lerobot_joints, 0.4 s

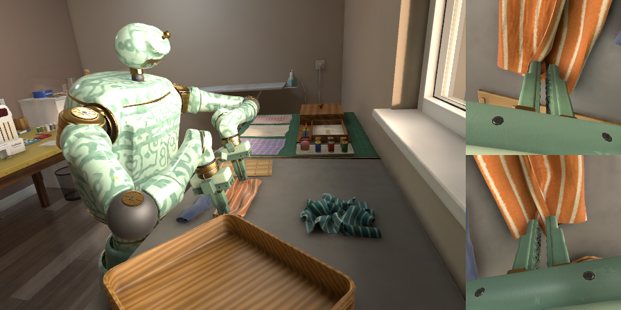R joints 78 35 -78 134 99 -123 40, 414 -101 26, 24 6 -97, 97 5 25, 9. L joints 87 43 -89 140 97 -113 46, 397 138 26, 24 -3 -97, -97 -6 -24, 8. Torso joints 200. Base. Camera 718 -804 454, -33 89 -33, 94 32 -8
{"right_j1.pos": 77.7, "right_j2.pos": 35.5, "right_j3.pos": -78.0, "right_j4.pos": 134.0, "right_j5.pos": 98.7, "right_j6.pos": -122.5, "right_j7.pos": 40.5, "right_grip.pos": 8, "left_j1.pos": 87.2, "left_j2.pos": 42.9, "left_j3.pos": -88.5, "left_j4.pos": 139.5, "left_j5.pos": 96.7, "left_j6.pos": -113.3, "left_j7.pos": 46.1, "left_grip.pos": 7, "t1.pos": 199.8, "forward.pos": 0.0, "left.pos": 0.0, "turn_left.pos": 0.0}

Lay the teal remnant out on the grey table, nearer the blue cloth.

{"right_j1.pos": 78.2, "right_j2.pos": 35.5, "right_j3.pos": -77.5, "right_j4.pos": 133.3, "right_j5.pos": 99.5, "right_j6.pos": -122.2, "right_j7.pos": 39.6, "right_grip.pos": 13, "left_j1.pos": 87.5, "left_j2.pos": 43.3, "left_j3.pos": -88.0, "left_j4.pos": 139.1, "left_j5.pos": 97.0, "left_j6.pos": -113.0, "left_j7.pos": 45.2, "left_grip.pos": 13, "t1.pos": 199.8, "forward.pos": 0.0, "left.pos": 0.1, "turn_left.pos": 0.0}
